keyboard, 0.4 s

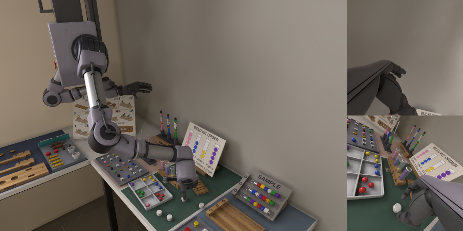R 27 757 850, -1 100 1, 13 0 99, 17, tips 15 24 124, 22 69 126, 5 44 74, -11 40 66, -27 38 59. L -196 456 1387, 75 22 -62, -65 37 -66, 96, tips 15 12 123, 26 -105 124, 5 -106 125, -16 -106 121, -40 -102 103. Base. Camera 1560, -1 41 91, 100 3 0

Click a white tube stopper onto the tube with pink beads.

R> f6 x1
